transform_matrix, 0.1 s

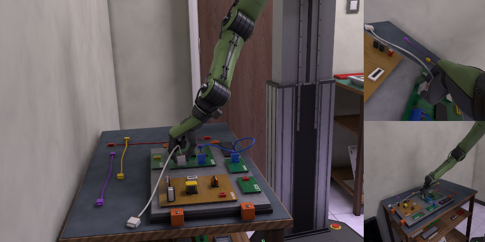R 268 -613 834, -4 0 -100, -24 -97 1, 6, tips 12 36 122, 15 69 125, 7 45 63, -10 43 56. Base. Camera 1372 -864 1271, -94 22 -27, 24 97 -5
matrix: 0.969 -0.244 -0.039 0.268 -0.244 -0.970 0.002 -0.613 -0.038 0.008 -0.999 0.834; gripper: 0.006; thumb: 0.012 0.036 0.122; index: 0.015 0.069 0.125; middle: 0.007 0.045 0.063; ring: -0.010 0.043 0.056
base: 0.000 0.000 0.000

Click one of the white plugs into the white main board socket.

matrix: 0.963 -0.243 -0.112 0.264 -0.243 -0.970 0.015 -0.613 -0.112 0.012 -0.994 0.841; gripper: 0.000; thumb: 0.019 0.070 0.105; index: 0.023 0.026 0.105
